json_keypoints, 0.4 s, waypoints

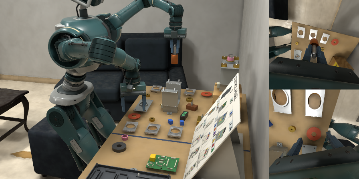R 312 -150 51, 1 0 -100, -93 -37 -1, 82. L 438 222 234, -1 1 -100, 100 -2 -1, 18. Base. Camera 686 -1379 649, -27 89 -37, 96 28 -3
{"right": {"points": [311.2, -149.9, 170.9, 359.4, -130.8, 51.2, 264.4, -168.3, 50.6]}, "left": {"points": [438.8, 221.4, 354.4, 457.4, 221.9, 234.3, 419.0, 222.6, 234.5]}, "base": [0.0, 0.0, 0.000]}

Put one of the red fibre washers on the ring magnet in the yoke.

{"right": {"points": [310.6, -148.2, 137.5, 354.2, -130.9, 17.8, 268.5, -164.8, 17.1]}, "left": {"points": [438.7, 221.1, 354.9, 448.1, 221.7, 234.8, 428.1, 222.1, 234.9]}}
